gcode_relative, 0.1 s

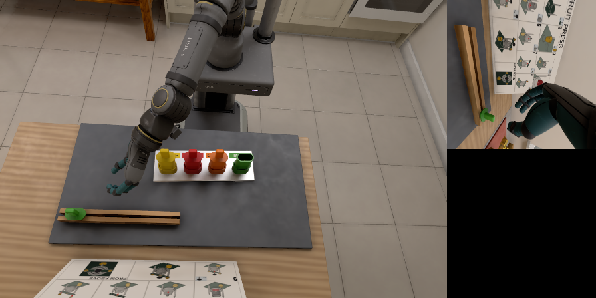R 600 -248 183, 6 -75 -66, 100 8 0, 25, tips 13 20 104, 20 58 105, 6 59 105. Base. Camera 805 -60 782, -44 8 -90, -2 100 10

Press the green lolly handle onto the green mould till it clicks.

G91 G1 X9.6 Y-14.9 Z-13.6 A0.3 B-0.1 C-0.2 S25.4
